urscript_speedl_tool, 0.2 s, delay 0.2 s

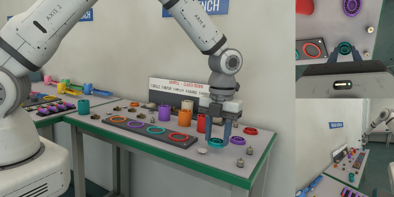R 207 272 626, 0 100 0, 79 0 -61, 42. Camera 315, 0 24 97, 100 -2 0

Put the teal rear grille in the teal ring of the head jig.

speedl(in_tool([-0.004, -0.238, -0.020, 0.00, 0.00, 0.00]), a=5)
rq_move(179)
